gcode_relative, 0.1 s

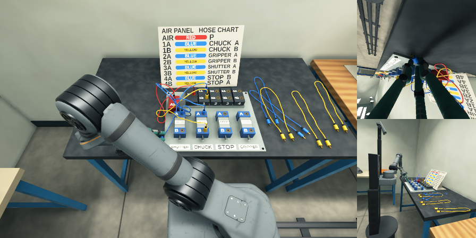R 385 246 24, 37 -64 -68, 31 77 -56, 17. Base. Head 0 55. Camera 11 169 689, 57 0 -82, 0 -100 0

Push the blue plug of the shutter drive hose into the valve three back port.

G91 G1 X0.0 Y0.0 Z0.0 A0.0 B0.0 C0.0 S0.0
